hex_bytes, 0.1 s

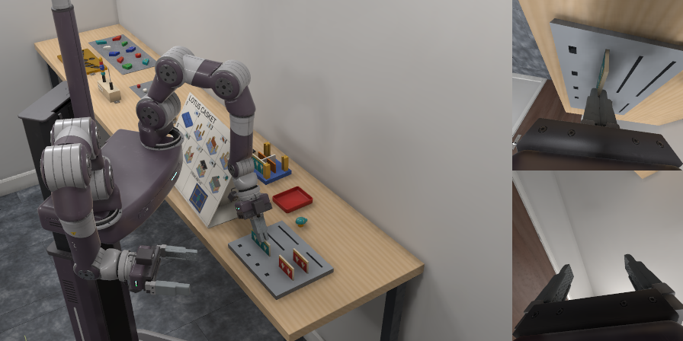R -173 963 1018, 99 7 -8, 9 -6 99, 94. L -7 1191 1403, 27 87 -42, 85 0 53, 4. Base. Camera 1238, -1 56 83, 100 2 0

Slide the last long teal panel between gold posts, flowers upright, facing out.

8008008008008008000007CD8037A7800800800FFF800800800
